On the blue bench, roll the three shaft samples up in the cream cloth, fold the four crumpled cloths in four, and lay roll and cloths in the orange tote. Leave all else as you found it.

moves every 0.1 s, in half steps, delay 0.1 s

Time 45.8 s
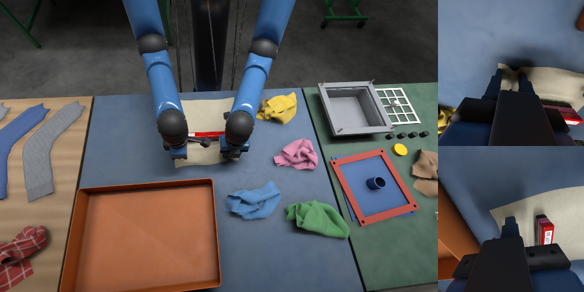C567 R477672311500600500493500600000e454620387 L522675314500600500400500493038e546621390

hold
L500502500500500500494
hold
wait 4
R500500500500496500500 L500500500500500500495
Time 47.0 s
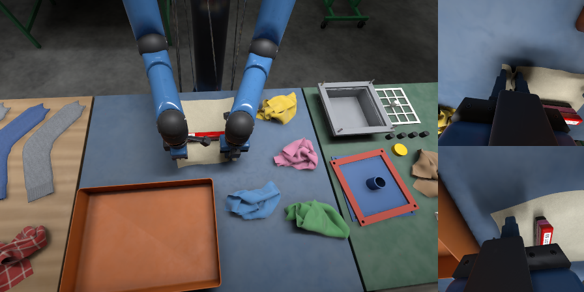C567 R477672311500600500486500599000e453620387 L522675314500600500400500493023e546621390

R500500500500464500516 L500502500500500500496
R498502501500462500500
R498502501500462500513 L501500502500500500493
R500500500500462500500 L501500502500500500493
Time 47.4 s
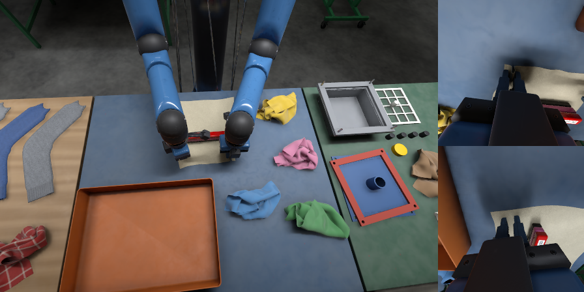C567 R477672311500600500462500592016e453620387 L522675314500600500400500493013e546621390

R500500500498462501506 L500502500500500500495
R498500501498462501500
R498500501500464500505
R499500498500464500500
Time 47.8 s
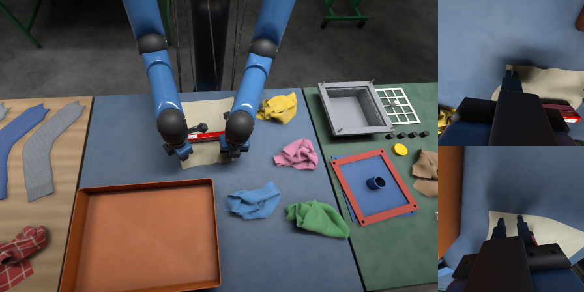C567 R476672312500600499437501577027e453621388 L522675314500600500400500493002e546621390

R499500498500462500506
R498500501500462500500
R498500501500462500506
R500500500500462500500
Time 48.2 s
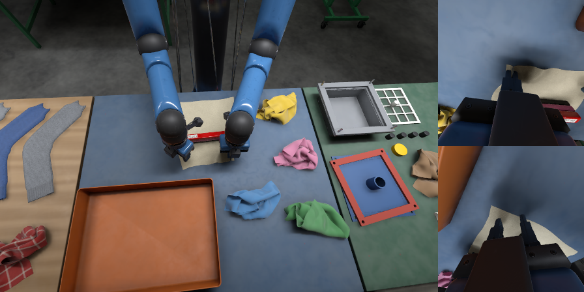C567 R476672311500600500417501556038e453620388 L522675314500600500400500493002e546621390

R500500500500462500505
R498500501501462502500
R498500501501462502506
R500500500500464500500
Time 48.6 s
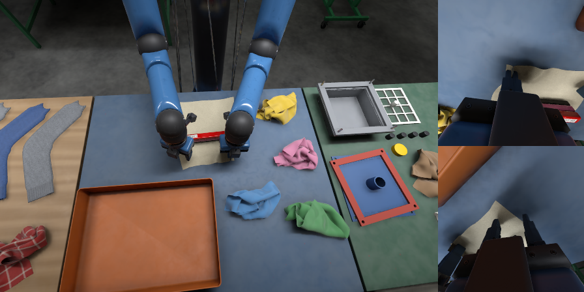C567 R476672312500600500403500526055e453620388 L522675314500600500400500493002e546621390

R500500500500464500503
R498500501500468500500
R498500501500474500500
R500500500500482500500
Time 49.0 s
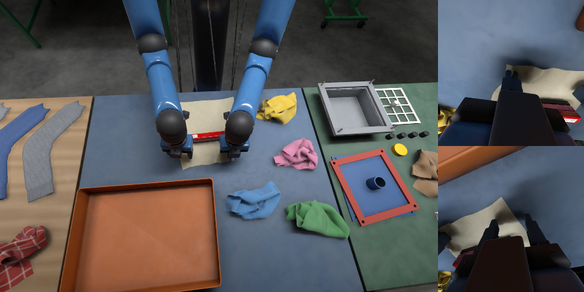C567 R476672312500600500400500501058e453621388 L522675314500600500400500493002e546621390

R500500500500490500500
R500500500500496500500
R500500500500498500500
hold
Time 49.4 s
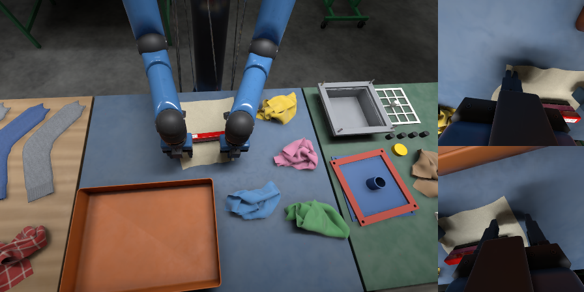C567 R476672312500600500400500494058e453621388 L522675314500600500400500493002e546621390

hold
R500494500500496500500
R499488503500492500497
R500478504500484500500
R499472507500478500500
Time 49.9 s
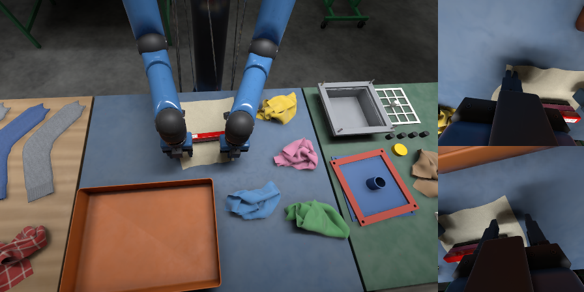C567 R476671312500600500400500490058e453621388 L522675314500600500400500493002e546621390

R500468506500470500500
R501470508500464500495
R503476512500462500500
R503484514501462502500
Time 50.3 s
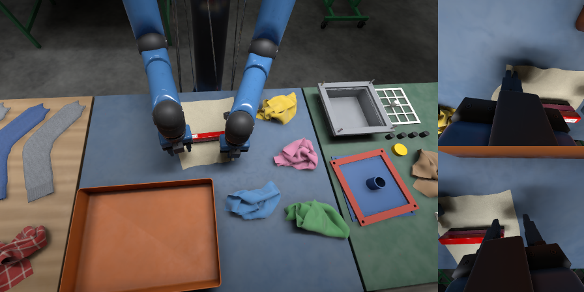C567 R476665313500600499405500469050e453621389 L522675314500600500400500493002e546621390

R504490511503462501500
R504492511502464499500
R504494511500464500500
R505496513500462500500
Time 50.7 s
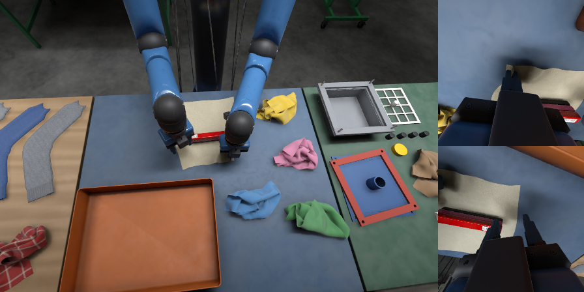C567 R476662316500600500418500443050e453621390 L522675314500600500400500493002e546621390

R507496512500462500500
R506496510500462500500
R504498511500462500500
R505498513500462500500
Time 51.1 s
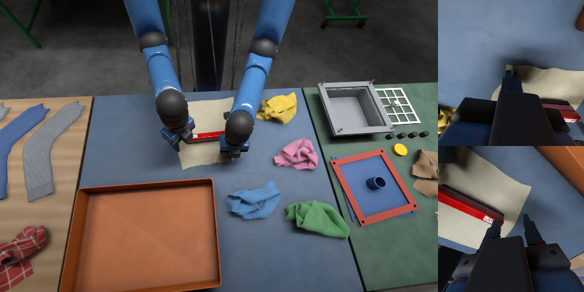C567 R478661319500600500438500422050e453622392 L522675314500600500400500493002e546621390

R507498512500462500500
R507498512500464500500
R507498512500464500500
R507498512500462500500
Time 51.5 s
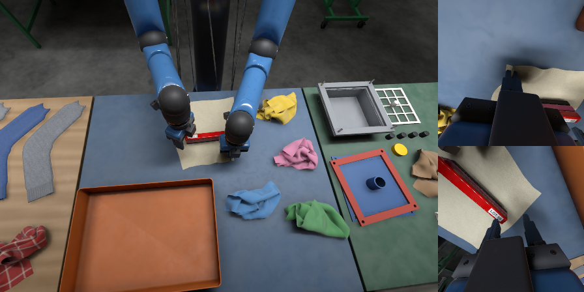C567 R479661322500600500466500406050e453622395 L522675314500600500400500493002e546621390

R510500513500462500500
R514502514500464500500
R523504514500464500500
R530510516500464500500
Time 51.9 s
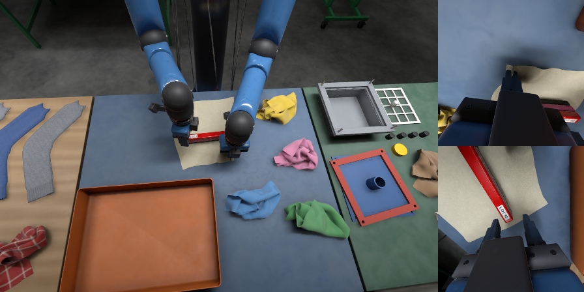C567 R481661324500600500491500400050e453623396 L522675314500600500400500493002e546621390

R531528513500474500500
R525546509500486500500
R513550506500494500500
R503544503
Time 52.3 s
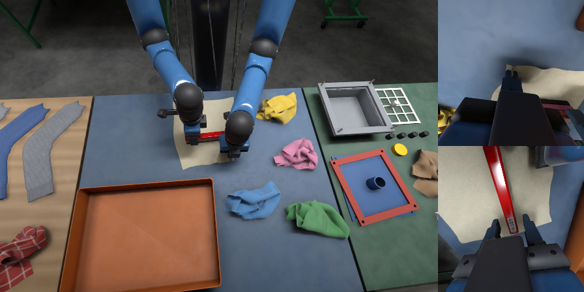C567 R488667327500600500510500401050e453623398 L522675314500600500400500493002e546621390

R500532500
R500520500
R500510500
hold
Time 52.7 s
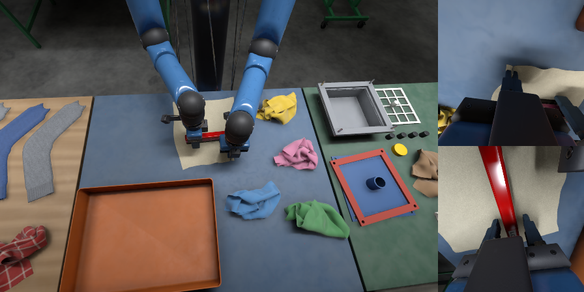C567 R488674328500600500511500401050e453623399 L522675314500600500400500493002e546621390

hold
hold
R500498496500498500486
R500498496500498500478
R500500496
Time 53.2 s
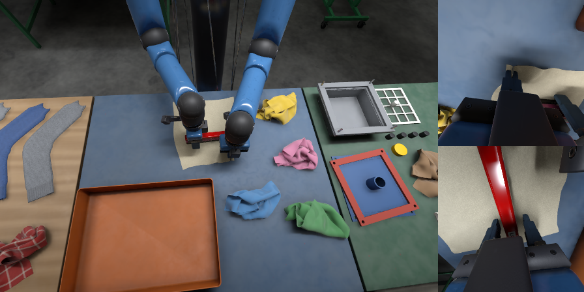C567 R488674327500600500512500401050e453623399 L522675314500600500400500493002e546621390

hold
hold
R500500500500502500472
hold
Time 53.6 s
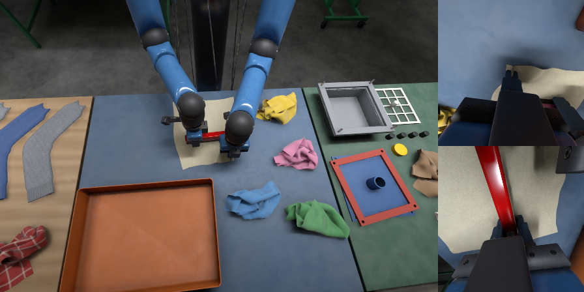C567 R488674327500600500512500401026e453623398 L522675314500600500400500493002e546621390

R500500500500500500500
hold
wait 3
R500496500
R501494502
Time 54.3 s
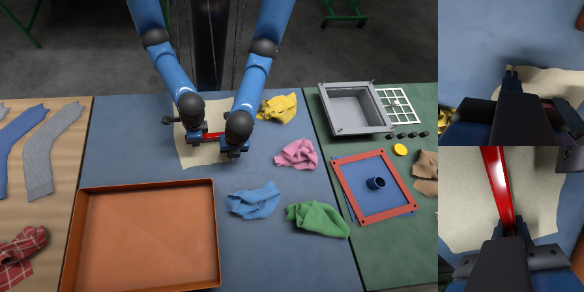C567 R488674327500600500512500401025e453623398 L522675314500600500400500493002e546621390

R500494506
R500494511
R499494518
R499498524
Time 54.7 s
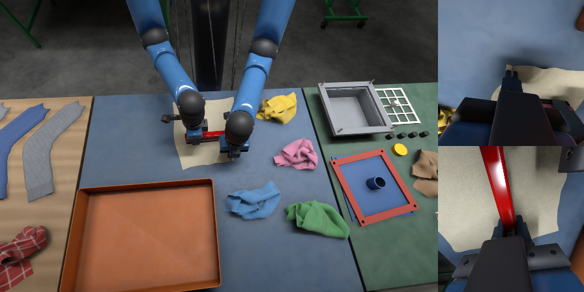C567 R488673329500600500511500401025e452623400 L522675314500600500400500493002e546621390

R499500529
R498500527
R497502520
R500506515
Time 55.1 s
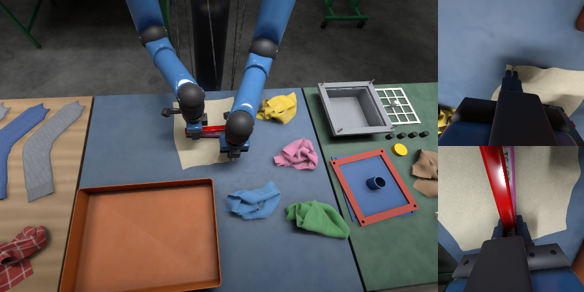C567 R488673334500600499511499401025e451624404 L522675314500600500400500493002e546621390

R501506508
R501506502
R500504500
hold
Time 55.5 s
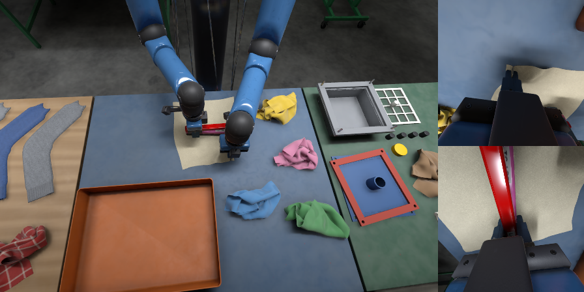C567 R488674336500600500511500401025e450624406 L522675314500600500400500493002e546621390

hold
R500500500500502500500
R500500500500504500500
R500500500502510499500
R500500500502514499500
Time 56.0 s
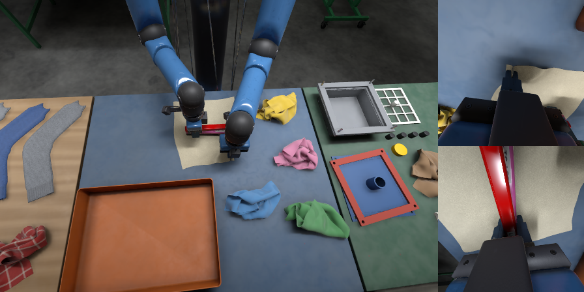C567 R488674336500600499510499400025e450624406 L522675314500600500400500493002e546621390

R500500500500510500500
R500500500500506500500
hold
hold
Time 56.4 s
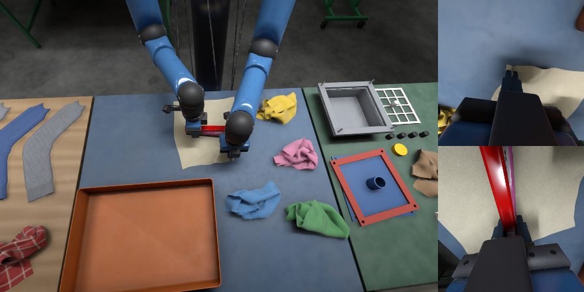C567 R488674336500600500502500400025e450624406 L522675314500600500400500493002e546621390

R500500500500500500527
hold
hold
hold
hold
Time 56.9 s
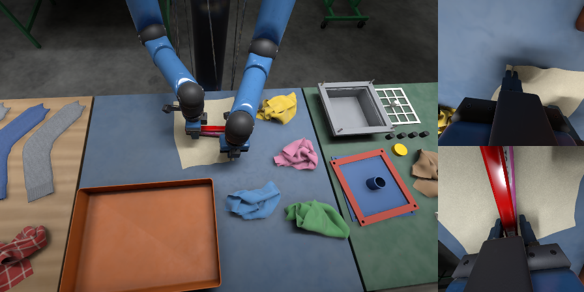C567 R488674336500600500502500400051e450624406 L522675314500600500400500493002e546621390

hold
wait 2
R500492500
R498482501
R497468499
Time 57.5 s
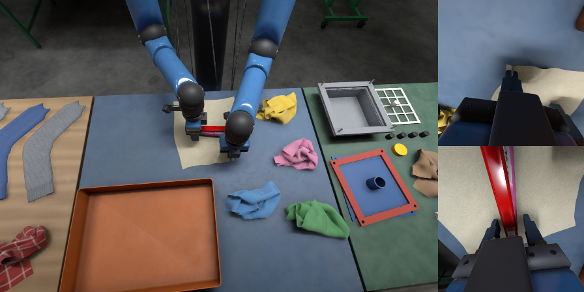C567 R488674336500600500502500400052e450624406 L522675314500600500400500493002e546621390

R495456498500502500500
R491448493500512500500
R486452486500522500500
R482468477500530500500
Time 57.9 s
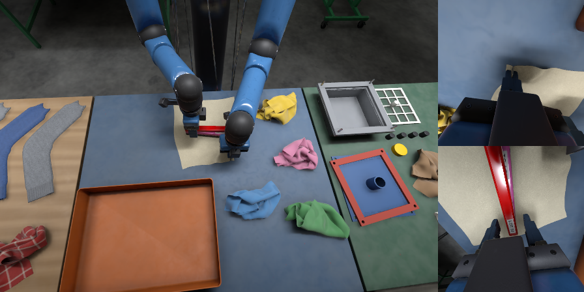C567 R486665335500600500498500400052e450624404 L522675314500600500400500493002e546621390

R483486473501534502500
R483496473501536502500
R484498472500538500500
R484500472500538500500
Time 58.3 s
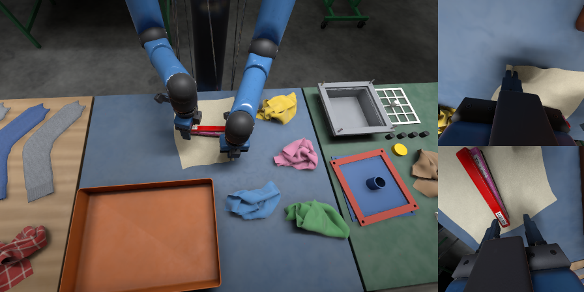C567 R482660329500600500470500405052e452623399 L522675314500600500400500493002e546621390

R484500472500538500500
R489500472500536500500
R493502471500536500500
R498504468500538500500
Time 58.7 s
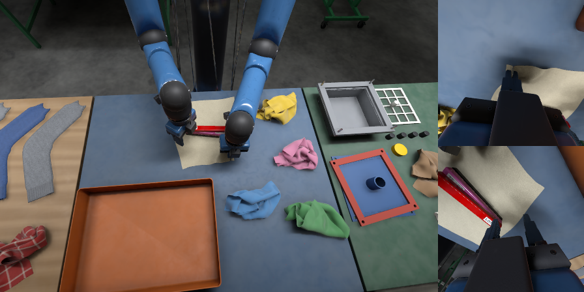C567 R479660324500600500447500415052e452623396 L522675314500600500400500493002e546621390

R502506467500538500500
R506506465500536500500
R510508466500536500500
R512508465498538501500
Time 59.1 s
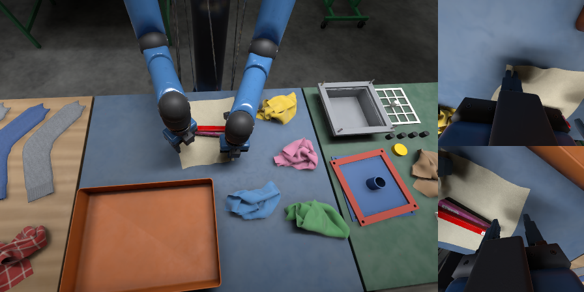C567 R479662316500600500425500434052e454621390 L522675314500600500400500493002e546621390

R510510466498538501500
R510514466500536500500
R510520466500534500500
R510532477500524500500
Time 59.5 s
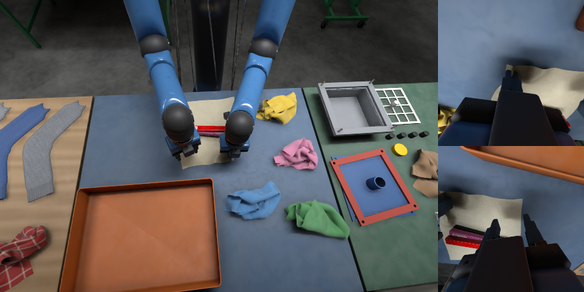C567 R482664309500600500409500458052e456619383 L522675314500600500400500493002e546621390

R506540489499512498500
R505534496
R502522499
R502512499
